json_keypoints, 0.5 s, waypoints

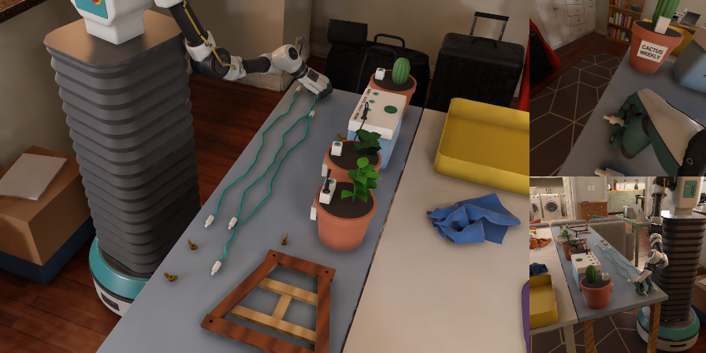R 520 -372 796, 41 11 -91, 25 -97 -1, 1, tips 18 34 106, 19 56 108, 7 44 68, -10 40 60, -21 40 55. Base. Camera -1017 -1263 1844, 62 46 -63, 61 -80 2
{"arm": {"points": [471.2, -385.7, 905.0, 517.6, -362.2, 796.4, 522.9, -382.4, 796.3], "thumb": [18.0, 34.1, 106.0], "index": [18.5, 56.4, 107.8], "middle": [6.8, 43.6, 67.6], "ring": [-9.8, 40.0, 60.1], "little": [-21.3, 40.1, 54.5]}, "base": [0.0, 0.0, 0.000]}

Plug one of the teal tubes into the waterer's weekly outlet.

{"arm": {"points": [469.2, -392.4, 932.6, 512.8, -373.0, 822.0, 518.1, -392.2, 822.5], "thumb": [19.8, 52.4, 94.9], "index": [22.8, 38.4, 95.9], "middle": [6.8, 44.6, 61.7], "ring": [-9.8, 41.7, 55.8], "little": [-21.5, 41.3, 51.2]}, "base": [0.1, 0.0, 0.000]}
